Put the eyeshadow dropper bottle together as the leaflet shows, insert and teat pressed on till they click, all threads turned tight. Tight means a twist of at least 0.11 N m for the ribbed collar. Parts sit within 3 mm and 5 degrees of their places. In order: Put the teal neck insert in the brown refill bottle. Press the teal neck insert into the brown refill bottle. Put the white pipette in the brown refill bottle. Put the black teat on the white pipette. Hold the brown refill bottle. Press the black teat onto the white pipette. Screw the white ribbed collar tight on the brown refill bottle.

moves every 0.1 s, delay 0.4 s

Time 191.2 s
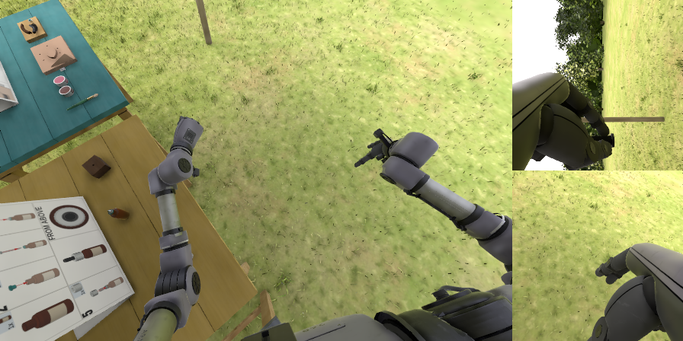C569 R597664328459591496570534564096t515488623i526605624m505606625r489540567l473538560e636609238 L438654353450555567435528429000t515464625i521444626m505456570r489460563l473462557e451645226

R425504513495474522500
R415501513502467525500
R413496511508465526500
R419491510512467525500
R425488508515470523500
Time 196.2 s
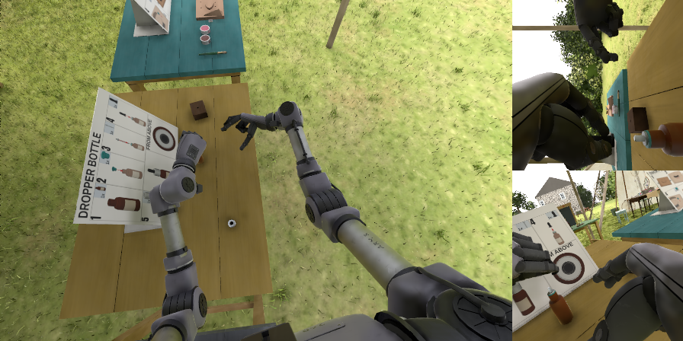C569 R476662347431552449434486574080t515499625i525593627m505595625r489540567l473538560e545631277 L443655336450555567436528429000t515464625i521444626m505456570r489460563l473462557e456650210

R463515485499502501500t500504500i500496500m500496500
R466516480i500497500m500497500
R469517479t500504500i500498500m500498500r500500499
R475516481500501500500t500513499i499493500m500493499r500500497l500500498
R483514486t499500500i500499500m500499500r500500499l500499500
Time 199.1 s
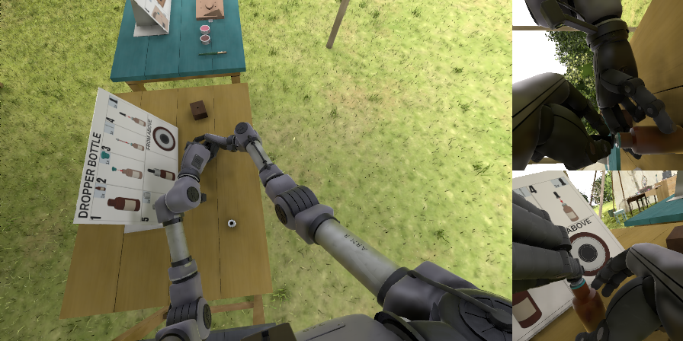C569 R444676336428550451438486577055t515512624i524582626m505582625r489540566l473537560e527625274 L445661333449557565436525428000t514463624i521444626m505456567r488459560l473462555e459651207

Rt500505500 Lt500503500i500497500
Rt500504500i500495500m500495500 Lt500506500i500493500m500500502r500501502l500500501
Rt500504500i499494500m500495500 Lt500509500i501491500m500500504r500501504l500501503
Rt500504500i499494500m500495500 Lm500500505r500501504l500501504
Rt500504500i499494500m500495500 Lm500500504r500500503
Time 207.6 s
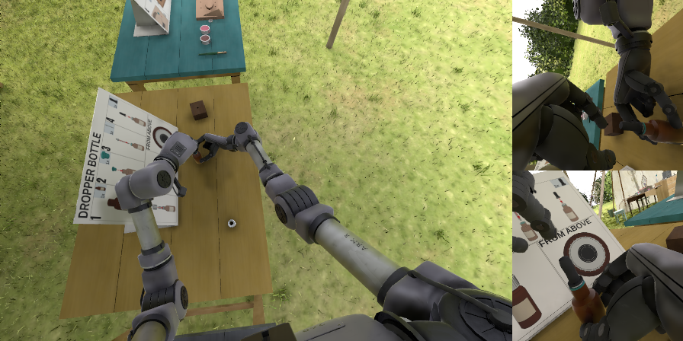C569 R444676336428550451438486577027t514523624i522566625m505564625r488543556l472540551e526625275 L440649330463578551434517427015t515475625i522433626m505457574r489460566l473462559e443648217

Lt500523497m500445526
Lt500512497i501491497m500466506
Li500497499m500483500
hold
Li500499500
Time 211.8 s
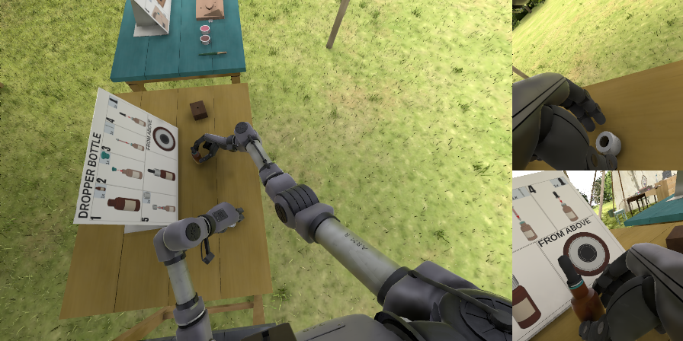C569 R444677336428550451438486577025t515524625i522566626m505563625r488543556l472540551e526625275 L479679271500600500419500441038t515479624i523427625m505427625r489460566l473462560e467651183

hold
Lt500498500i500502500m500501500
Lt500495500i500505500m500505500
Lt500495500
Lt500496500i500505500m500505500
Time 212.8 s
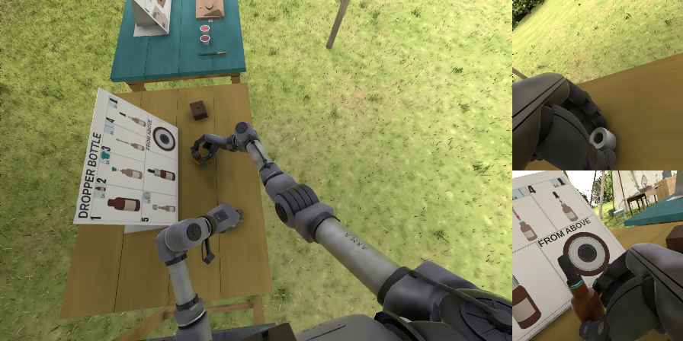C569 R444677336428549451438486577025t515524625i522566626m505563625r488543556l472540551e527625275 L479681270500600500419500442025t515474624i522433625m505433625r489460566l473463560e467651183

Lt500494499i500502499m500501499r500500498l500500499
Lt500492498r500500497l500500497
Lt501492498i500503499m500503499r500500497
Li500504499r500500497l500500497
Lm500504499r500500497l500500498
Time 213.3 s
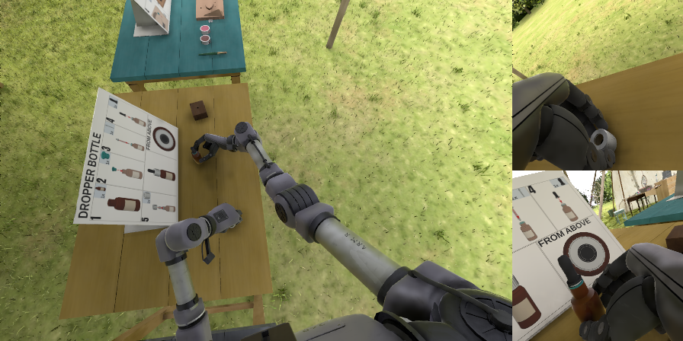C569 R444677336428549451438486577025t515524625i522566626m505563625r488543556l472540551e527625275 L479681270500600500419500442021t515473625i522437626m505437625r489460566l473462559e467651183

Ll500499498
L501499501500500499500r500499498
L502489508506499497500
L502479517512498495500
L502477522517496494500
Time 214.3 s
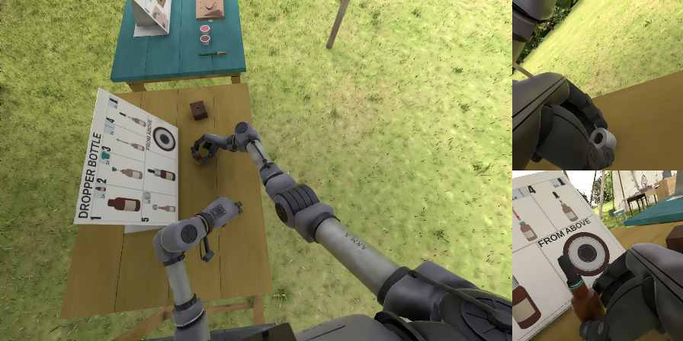C569 R444677336428549451438486577025t515524625i522566626m505563625r488543556l472540551e527625275 L480673280507598521422519440020t515472624i522436625m505437625r488459560l473462555e466651182

L484482528517489497500
L482483528516488497500
L479484528515487498500
L475484529515486499500
L473485528513485500500
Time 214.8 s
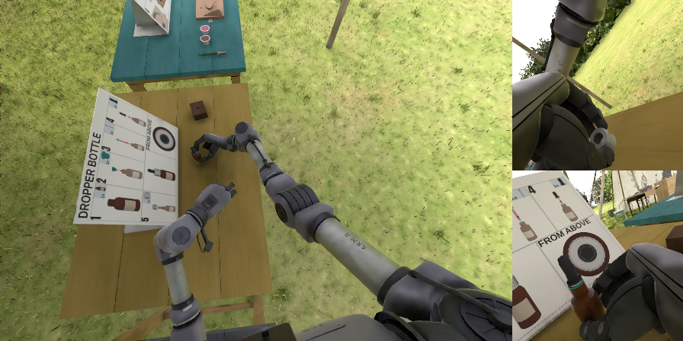C568 R444677336428549451438486577025t515524625i522566626m505563625r488543556l472540551e527625275 L473662297509584553436545438020t515472624i522436625m505437625r488459560l473462554e463651183

L471486528513484500500
L470486527512484500500
L469487526511483501500
L467487526510482502500
L466488526510482502500
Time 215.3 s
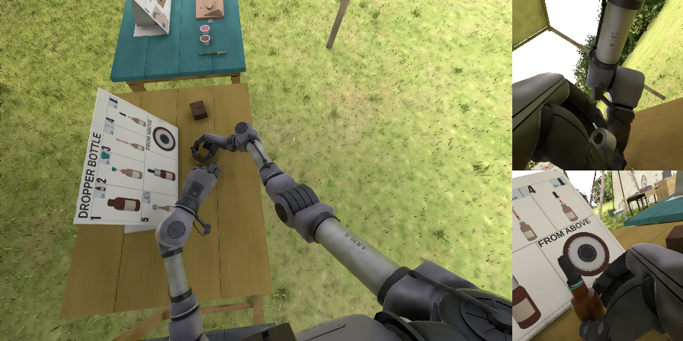C568 R444677336428549451438486577025t515524625i522566626m505563625r488543556l472540551e527625275 L461654312496570571451561437020t515472624i522436625m505437625r488459560l473462555e461652187

L465488526510482502500
L466489525509482502500
L467488525508481503500
L467488526508481503500
L469488527507481502500
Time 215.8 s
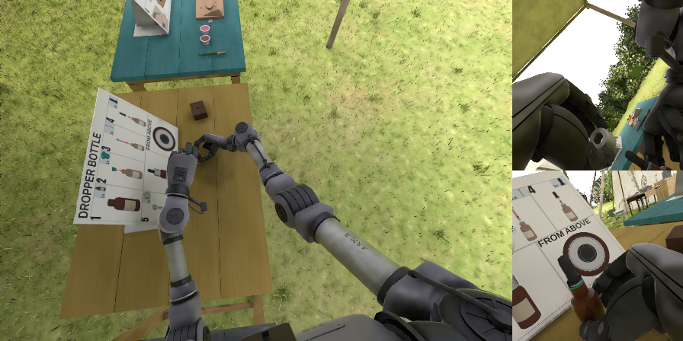C569 R444677336428549451438486577025t515524625i522566626m505563625r488543556l472540551e527625275 L440646327470555578472573438020t515472624i522436625m505437625r488459560l473462555e459652196

L470488527506481502500
L472488529505480502500
L474487530504480501500
L475487532501480499500
L477489532497481497500
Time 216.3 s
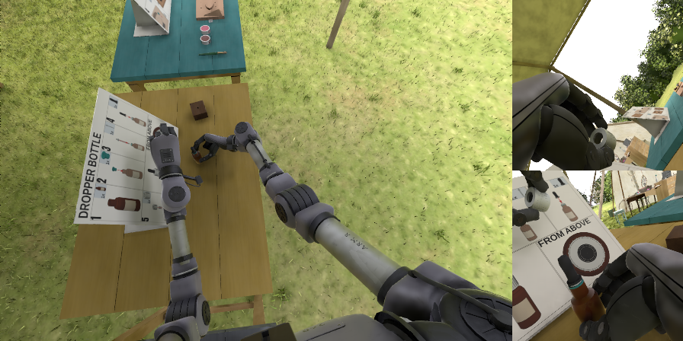C569 R444677336428549451438486577025t515524625i522566626m505563625r488543556l472540551e527625275 L424639340446544571488580441020t515472624i522436625m505437625r488459560l473462555e458650212

L481493528492485495500
L484496523488488492500
L488500515486493491500
L492502510485498490500
L494502505485502490500
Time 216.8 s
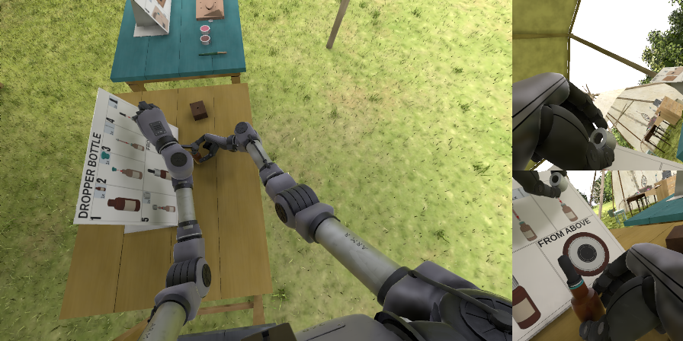C568 R444677336428549451438486577025t515524625i522566626m505563625r488543556l472540551e527625275 L409634355427549547512577438020t515472624i522436625m505437625r488459560l473462554e458640236

L497501503487505490500
L501501501488508490500
L505501499489510490500
L509503497489512489500
L513505496489513490500
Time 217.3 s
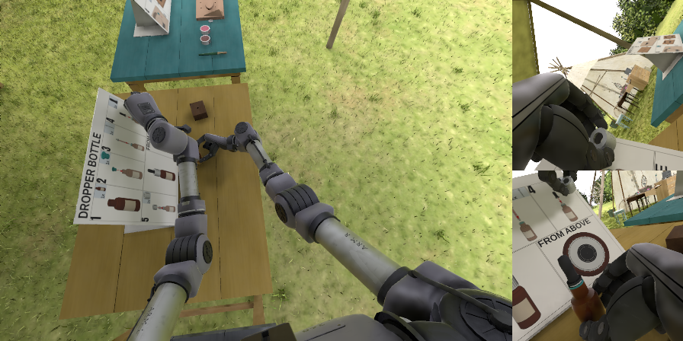C568 R444677336428549451438486577025t515524625i522566626m505563625r488543556l472540551e527625275 L405635359436569533523559422020t515472624i522436625m505437625r488459560l473462554e460632247

L517505496490515491500
L520506495491515491500
L522507493491516492500
Rt500530490 L524508491490516492500
L525509489490516492500
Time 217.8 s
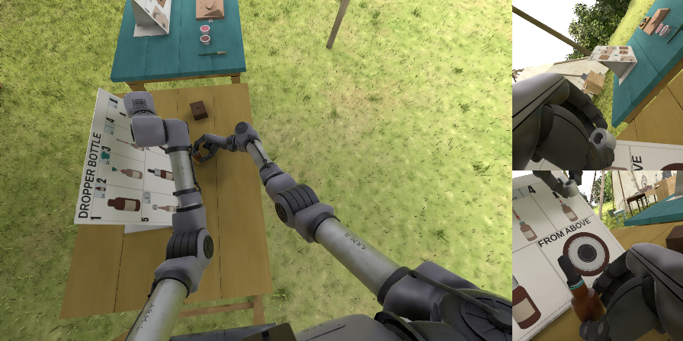C568 R444677336428549451438486577025t515524625i522566626m505563625r488543556l472540551e527625275 L411637357456585530512539409020t515472624i522436625m505437625r488459560l473462554e461630249

L525509488490516493500
L524509486490516493500
L524509485490516493500
L524509482490516493500
L523510480490516493500
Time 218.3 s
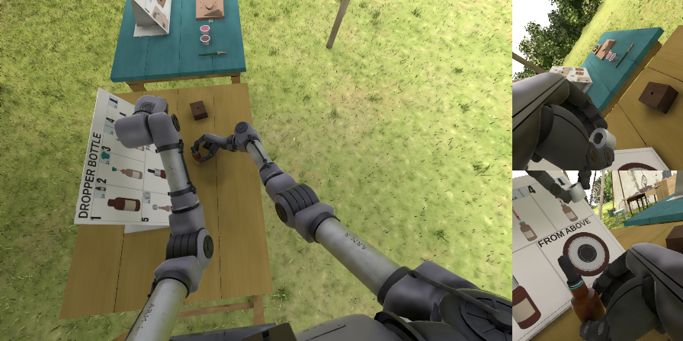C568 R444677336428549451438486577025t515524625i522566626m505563625r488543556l472540551e527625275 L424642353476594525489523403020t515472624i522436625m505437625r488459560l473462554e461630249

L522511478489516494500
L520511477489515494500
L518512477489513494500
L514512479490511495500
L508509486493507497500
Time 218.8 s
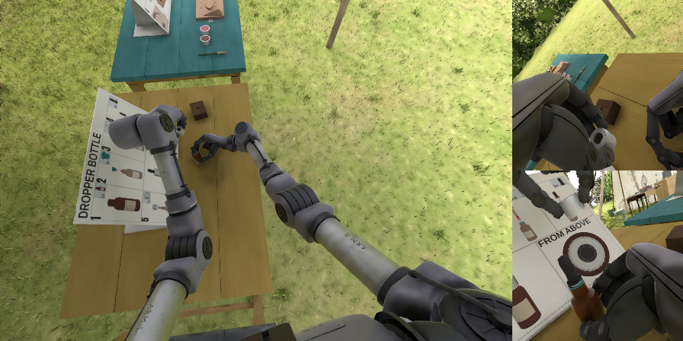C569 R444677336428549451438486577025t515524625i522566626m505563625r488543556l472540551e527625275 L437647343493599513462509408020t515472624i522436625m505437625r488459560l473462554e460631248

hold
hold
hold
L500503500
L500506500
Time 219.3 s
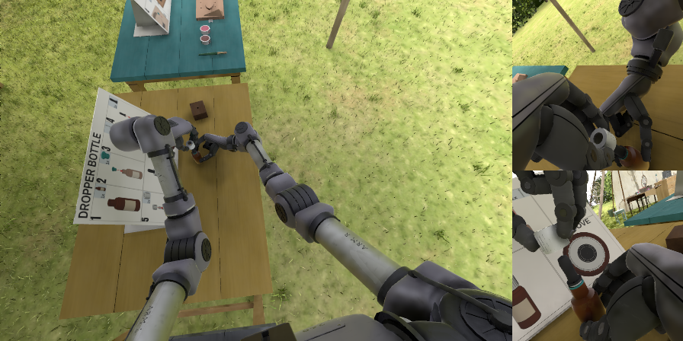C569 R444677336428549451438486577025t515524625i522566626m505563625r488543556l472540551e527625275 L444651334500600500448500415020t515472624i522436625m505437625r488459560l473462554e459632247

L500510500501500500500
L500513500
L500516499
L500517499
L500516500
L500515499
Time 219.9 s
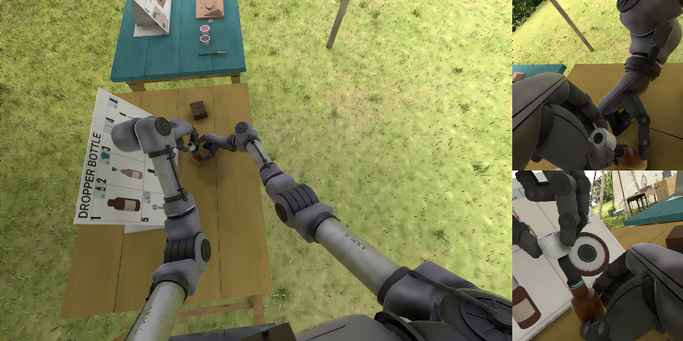C569 R444677336428549451438486577025t515524625i522566626m505564625r488543556l472540551e526625275 L443655334500600501448501415020t515472624i522436625m505437625r488459560l473462554e459633246

L500511500
L500508499500500501500
L501504500
L502501500499500500500t500494499m500504498r500499499l500499499
hold
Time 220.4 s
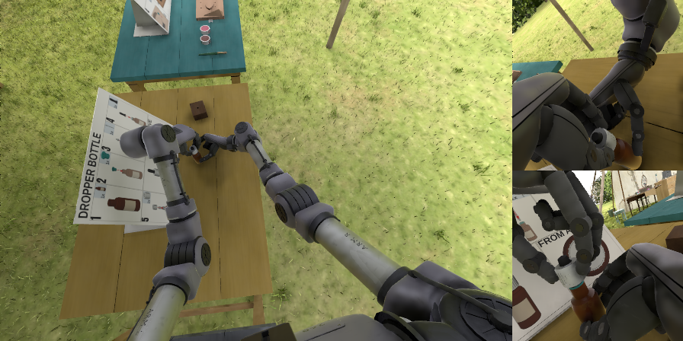C568 R444677336428549451438486577025t515524625i522566626m505563625r488543556l472540551e526625275 L443662334500600501448501415020t515472624i522436625m505437625r488459560l473462554e459635244

hold
hold
hold
L501500499
hold
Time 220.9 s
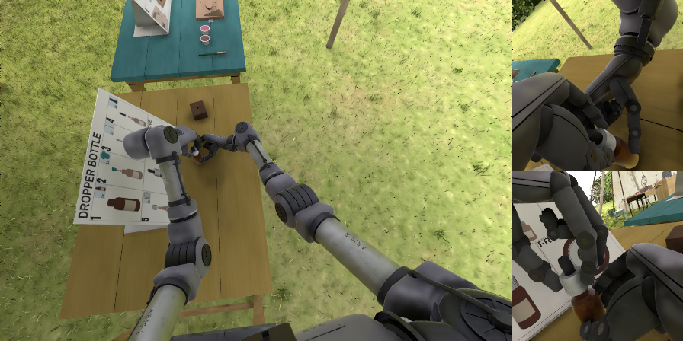C568 R444677336428549451438486577025t515524625i522565626m505563625r488543556l472540551e527625275 L444663334500600500448500415020t515472624i522437625m505437625r488458559l472461554e459635244

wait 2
L501501499500523500500t502489498i500505499m500505499
L500501499500546500500t502486497i500506499m500506498r500500499l500500499
L498501499499556500500t502486496r500500498l500499498
L499501499499557499500i500506498r500499498
L500500499499550499500r500499498
L499500499500542499500
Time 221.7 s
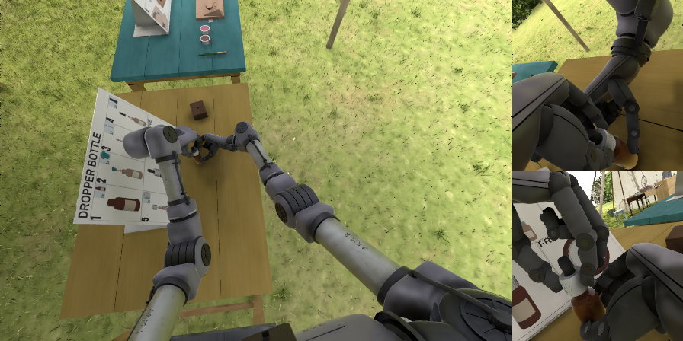C569 R444676336428549451438486577025t514524625i522565625m505563625r488543556l472540551e526625275 L444663334499600500432499427019t515472625i522437625m505437625r488458559l472461554e453631248

L500500499500537499500t500490497m500505498l500500499
L500500499500524500500t500496499i500502499m500502499l500500499
Lt500501500i500499500m500499500r500500501l500500501
Rt502530491 L501501499500489500500l500500501
L501501499500474500500i500499500m500499500
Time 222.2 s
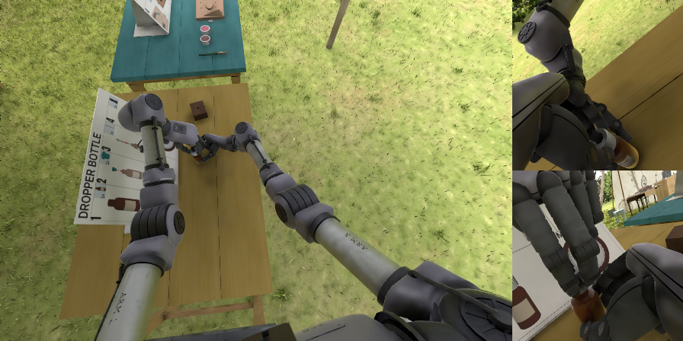C569 R444676336428549451438486577025t514524625i522565625m505563625r488543556l472540551e527625275 L443663334500600500400500508019t516471624i522437625m505438625r488457556l472460552e445608266

L501501498499465500500t500501500i500499500m500499500
R501503498 L501501499500457500500t500502500i500497500m500497500
L501501500500449500500t499500500i500501500m500501500r500503507l501502506
L502501498500444500500t500495499i500503499r500503509l501503507
L502501499500443500500t500490498i500505499m500505499r500502505l500502504
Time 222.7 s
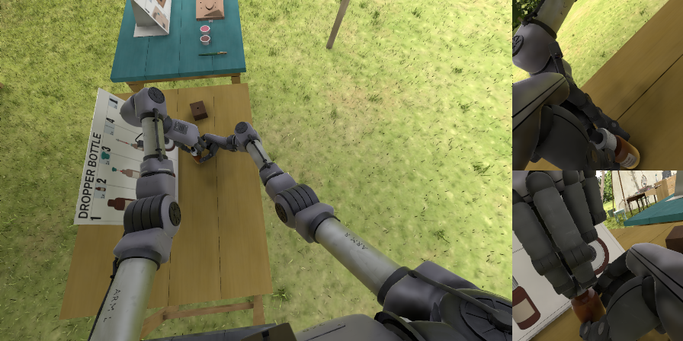C568 R444676336428549451438486577025t515524625i522565625m505563625r488543556l472540551e527625275 L443663334499600500400499498022t515473624i522435625m505436625r488457557l472460552e446617261

L501501500501458500500t500499500i500500501m500501500r500500503l500501503
L500500500501481500500t501496499i500501500m500503499l500500501
L499501500500510500500t501491498i500504499m500506498r500500498l500499498
L500501499500537500500t502489497i500505498l500500497
L499501499500553500500t501492498i500503499m500504498r500500497
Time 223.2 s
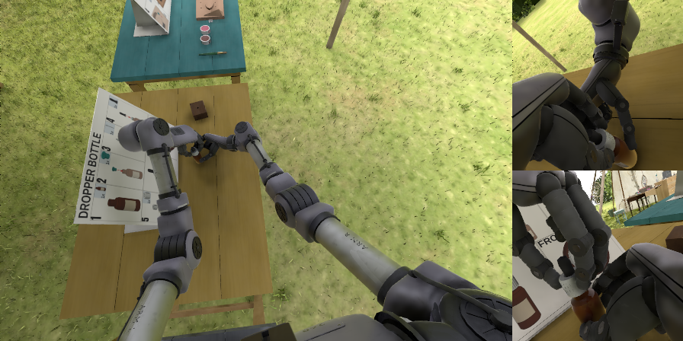C569 R444676336428549451438486577025t515524625i522565625m505563625r488543556l472540551e526624275 L444663334500600499440499420020t515472624i522437625m505436625r489460564l473462558e458634245

L499500499500557500500t500492498r500500497l500500498
L499500499500553499500t500490498i500504499m500505498l500500498
L500500500500545499500t500489497r500500497l500500498
L500500500500540499500l500500498
L501500499500529500500t500495499i500502499m500503499r500500499l500500499
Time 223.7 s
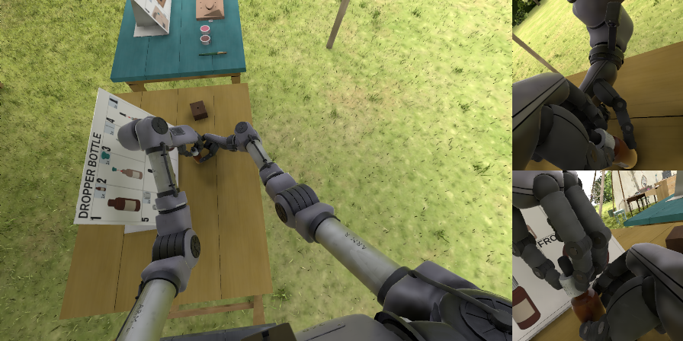C569 R444676336428549451438486577025t515524625i522565625m505563625r488543556l472540551e527625275 L444663334499600500411499454019t516471624i522437625m505437625r489460562l473463556e448625255

L501499499499514500500t500501500i500501500m500501500r500500502l500500501
L501500499499495500500i500499500m500499500r500500502
L500500500500478500500t500501500
L501501498500467500500t500501500i500499500m500499500
L501501498500460500500t500502500i500498500m500498500
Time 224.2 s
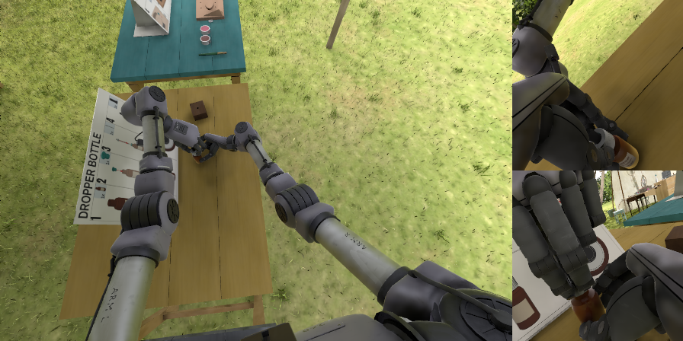C568 R444677336428549451438486577025t515524625i522565625m505563625r488543556l472540551e527625275 L443664334500600500402500521020t516471624i522437625m505436625r489460559l473462553e445604268

L501501500500452500500t500503500i500497500m500497500
L501501499500445500500t499498500i500501500m500501500r500500505l500500505
L502501499501442500500t499492499i500504499m500505499r500500504l500500504
L502501499501452500500t499499500i500501500m500501500r500500504l500500504
L501500500501474500500t500500501m500501500
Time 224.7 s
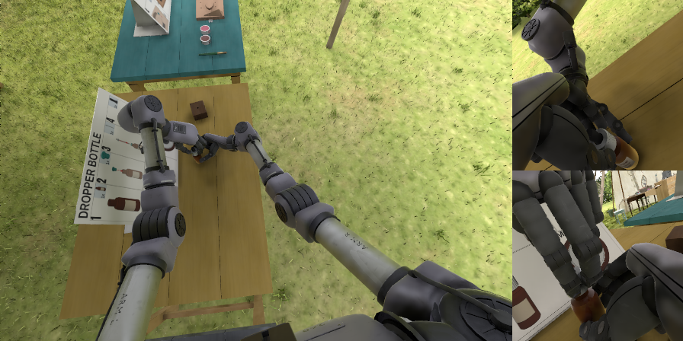C568 R444676336428549451438486577025t515524625i522565625m505563625r488543556l472540551e527625275 L443663334499600499404499473025t516474624i522434625m505434625r489460561l473462555e448624255

L500500501500501500500t501496499i500501500m500503499l500500499
L499501500500530501500t501490497i500504499m500505498r500500497l500500497
L498501499500550501500t501489497i500505499m500505498
R500503498 L499500499500558500500t500489497i500505499m500505498l500500498
L500499500499554499500r500500497l500500498
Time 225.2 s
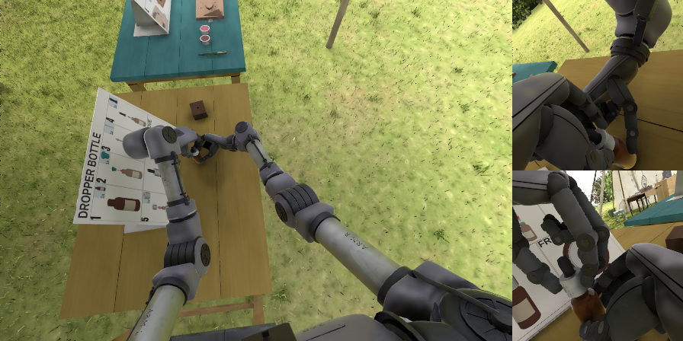C569 R444676336428549451438486577025t515524625i522565625m505563625r488543556l472540551e526625275 L444663334500600500447500415023t515473625i522435625m505435625r489460566l473463560e458634244

L500499500499546499500m500506498l500500498
L500500500500540499500r500500497l500500498
L500500499500534499500t499494499i500503499m500503499r500500499
L501499499500520499500t500499500i500501500m500501500r500500501l500500501
L501499499500502500500t500501500i500499500m500499500r500500502
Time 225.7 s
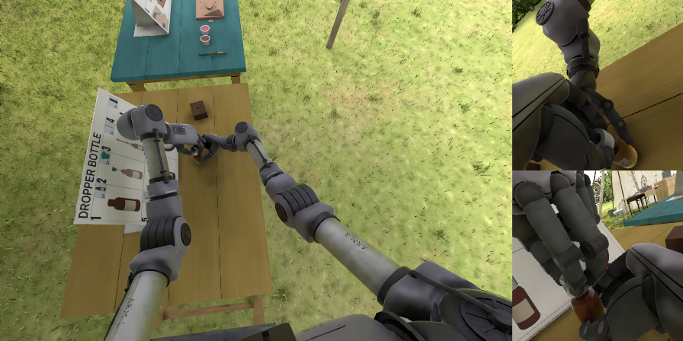C568 R444676336428549451438486577025t515524625i522565625m505563625r488543556l472540551e527625275 L443664334499600500401499484019t516471624i522437625m505436625r489460561l473462556e446617261

L501500499500483501500
L501501499500470500500t500501500i500499500m500499500
L501501499500463500500i500499500m500499500
L501501499500455500500t500502500i500497500m500497500
L501501499500447500500t499500500i500499500m500499500r500500504l500500504
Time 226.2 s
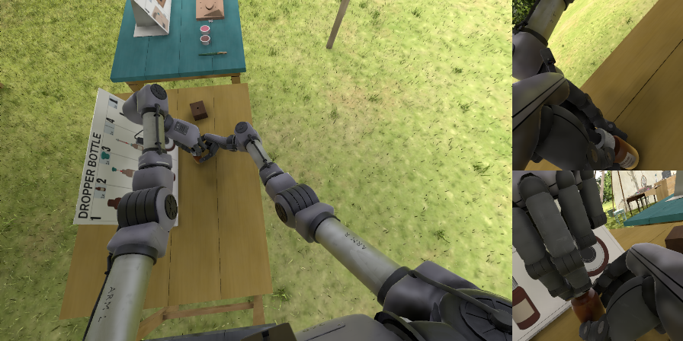C568 R444676336428549451438486577025t515524625i522565625m505563625r488543556l472540551e527625275 L443663334499600500401499512022t516473624i522436625m505435625r489460561l473462555e445610266

L502501499500443500500t500494499i500503499m500503499l500500503
L502501500500447500500t500489498i500506499m500506499r500499500l500499500
L501501500501467500500t501487497i499506499m500506498r500500497l500500497
L500501500501493500500m500505498r500500497
L499501500500522501500i500505499m500506498r500500497l500500498
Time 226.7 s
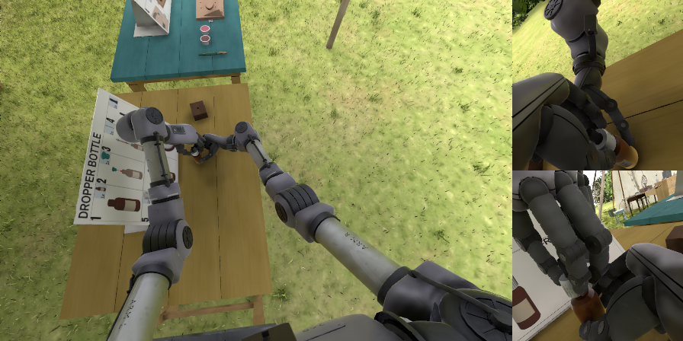C569 R444676336428549451438486577025t515524625i522565625m505563625r488543556l472540551e527624275 L443663334499600499419499442025t515474624i522434625m505433625r489460564l473463558e453631248

L499501500500545500500t501489497r500500497l500500498
L499501500500556500500l500500498
L499500499500556499500r500499497l500499498
L500500499499549499500
L500500500499542499500
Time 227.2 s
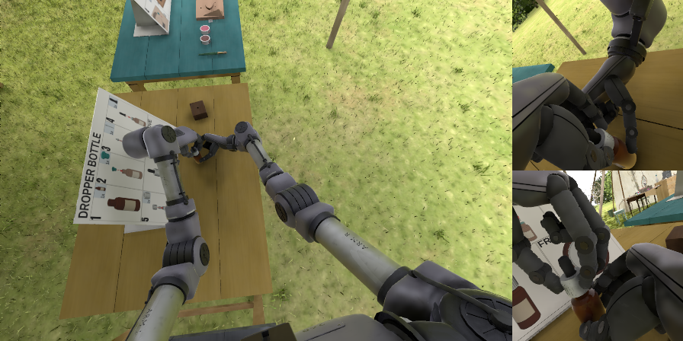C569 R444676336428549451438486577025t515524625i522565625m505563625r488543556l472540551e526624275 L444664334499600500430499429019t516471624i522437625m505436624r489459561l473462555e453631249

L500500500500537500500t500492498i500503499m500504499l500500499
L501500499500524500500t500497500i500501500m500501500
L501500499500508500500t500501500i500500499m500500499r500500501l500500501
L501501499500488500500i500499500m500499500l500500501
L501501499500473500500t499501500
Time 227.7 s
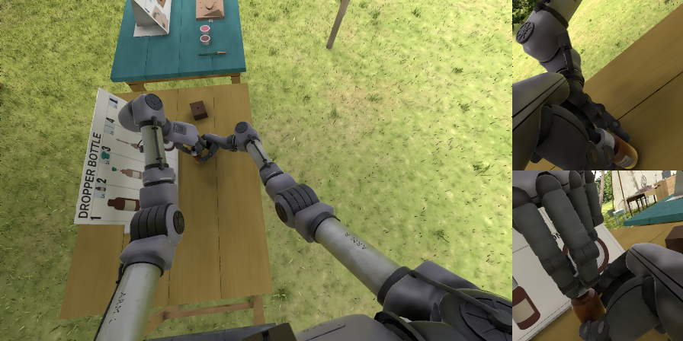C568 R444676336428549451438486577025t515524625i522565625m505563625r488543556l472540551e527625275 L443664334500600500400500508019t516470624i522437625m505436625r488458557l473461553e445608266

L501501498500465500500i500499500m500499500
L501501499500457500500t500503500i500497500m500497500
L502501500500448500500t499500500i500500501m500500501r500501507l500501506
L502501499500444499500t500497499m500501500
L502501499501444500500t500491498i500504499m500504499r500501505l500500504
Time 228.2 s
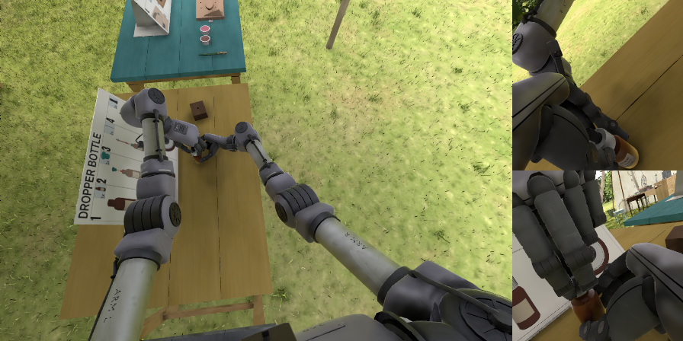C569 R444676336428549451438486577025t515524625i522565625m505563625r488543556l472540551e527625275 L443663334499600500400499497023t516473624i522435625m505435625r488458558l473461553e446617261

L501500500501461500500t501487497i500505498m500505498r500500498l500499498
L501500500t501488497i500505498m500505498
L499500500500514500500
L499500500500540501500m500506498r500500497l500500498
L499500500500555500500l500500498
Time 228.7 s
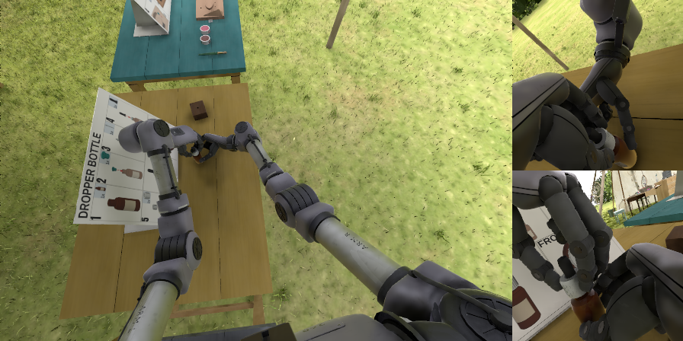C569 R444676336428549451438486577025t515524625i522565625m505563625r488543556l472540551e527624275 L444664334500600500441500419021t515471624i522436625m505435625r489460565l473462558e458635244

L499500500500558499500r500500497l500500498
L499500499500552499500
L500500500500543499500r500499497l500499498
L501500500499538500500m500505498
L501500499499528500500t500495499i500502500m500502499r500500499l500500499
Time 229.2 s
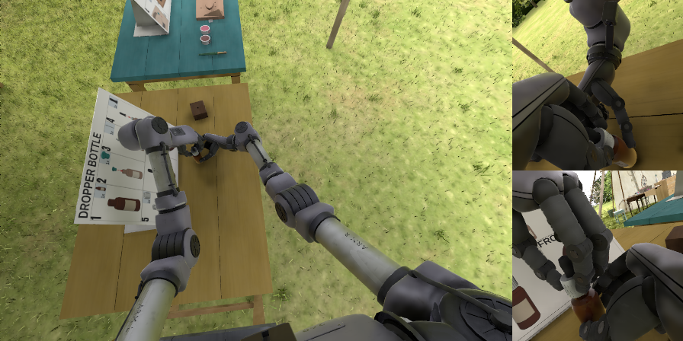C568 R444676336428549451438486577025t515524625i522565625m505563625r488543556l472540551e527625275 L444664334499600500410499457019t516470623i522436625m505436625r489460560l473461554e448624255

L501499499500514499500t500501500i500501500m500500501r500501502l500501501
L501500499500496500500i500499500m500499500
L501501499500479500500t500501500
L501501498500469500500i500499500m500499500
L501501498500462500500t500501500i500498500m500498500
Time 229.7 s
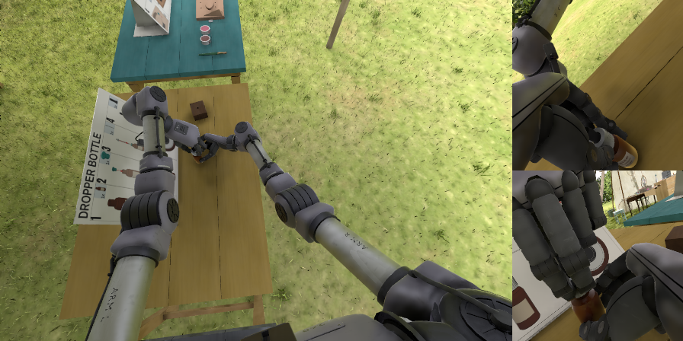C568 R444676336428549451438486577025t515524625i522565625m505563625r488543556l472540551e527625275 L443664334500600500402500521020t516470624i522436625m505435625r488459557l473461552e445604268

L501501500500453500500t500502500m500498500
L502501500500446500500t500498500i500501500m500501500
L502501499500442500500
L501500499501451500500m500501500r500500501l500500501
L501500500501473500500
